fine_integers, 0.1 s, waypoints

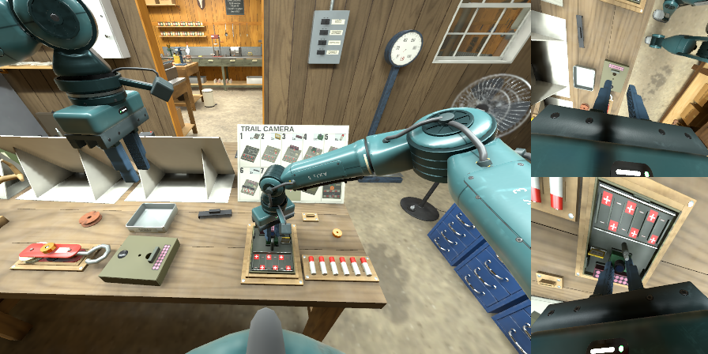R 466 -20 912, 0 1 -100, -49 87 1, 22. L 393 234 1204, 2 2 -100, -100 1 -2, 28. Base. Head 0 37. Camera 116 0 1397, 80 0 -61, 0 -100 0
46565,-2035,91234,-7950,30372,104,2162,39341,23352,120365,-21871,22196,45,2800,0,0,0,14,6501

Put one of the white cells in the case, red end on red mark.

46525,-2181,94234,-7834,30471,227,2162,39388,23298,120391,-21835,22316,-5,2800,-2,-4,1,36,6488
